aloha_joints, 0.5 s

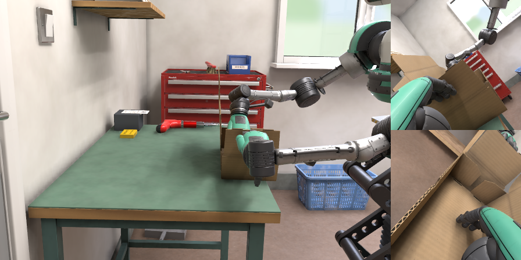R joints 56 21 -52 75 78 -71 -56, 528 -2 795, 2 3 -100, 0 100 3, 96, tips 15 -12 123, 21 106 124, 4 106 125, -12 107 122, -28 105 102. L joints 44 34 -10 50 112 -104 -95, 514 273 864, 0 -68 -74, 0 74 -68, 96, tips 15 10 124, 21 -100 125, 4 -103 125, -13 -104 121, -27 -101 104. Torso joints 234. Base. Camera 624 1189 1152, 5 -97 -22, -100 -6 2
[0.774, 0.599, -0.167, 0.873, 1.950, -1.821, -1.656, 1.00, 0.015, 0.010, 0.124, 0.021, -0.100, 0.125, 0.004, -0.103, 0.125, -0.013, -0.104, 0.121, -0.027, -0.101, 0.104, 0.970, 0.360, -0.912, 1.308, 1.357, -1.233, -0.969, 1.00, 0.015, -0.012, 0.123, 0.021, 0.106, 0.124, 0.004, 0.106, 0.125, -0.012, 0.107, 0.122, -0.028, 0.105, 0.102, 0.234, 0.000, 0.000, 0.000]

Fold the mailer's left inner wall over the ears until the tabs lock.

[0.694, 0.585, -0.197, 1.147, 1.950, -1.672, -1.493, 0.52, 0.015, -0.015, 0.124, 0.021, -0.079, 0.125, 0.004, -0.079, 0.125, -0.013, -0.080, 0.121, -0.027, -0.083, 0.109, 0.966, 0.355, -0.920, 1.292, 1.352, -1.232, -0.973, 0.91, 0.017, -0.005, 0.124, 0.021, 0.106, 0.124, 0.004, 0.101, 0.126, -0.012, 0.106, 0.122, -0.028, 0.104, 0.102, 0.233, 0.000, 0.000, 0.000]
